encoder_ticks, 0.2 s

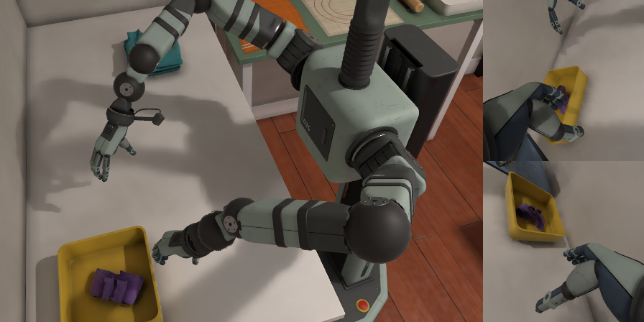R joints 126 33 50 93 35 -10 -56, 587 -142 156, 0 0 -100, 84 54 0, 81, tips 13 -11 103, 18 89 104, 3 90 105, -11 90 102. L joints 136 38 38 113 26 -5 -53, 511 145 138, -1 -1 -100, -79 61 0, 52, tips 12 -7 105, 18 -72 106, 3 -71 106, -11 -72 102. Torso joints 671. Base. Camera 552 622 1001, -23 -60 -76, -93 36 0
3479,2426,2618,3108,2450,1932,1410,81,13,-11,103,18,89,104,3,90,105,-11,90,102,3600,2484,2479,3334,2346,1990,1442,52,12,-7,105,18,-72,106,3,-71,106,-11,-72,102,671,0,0,2048

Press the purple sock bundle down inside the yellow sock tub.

3515,2470,2611,3190,2477,1977,1454,81,13,-11,103,17,89,104,3,89,105,-11,91,102,3559,2439,2491,3246,2334,1956,1461,53,12,-6,104,18,-72,106,3,-72,106,-11,-72,102,671,0,0,2048
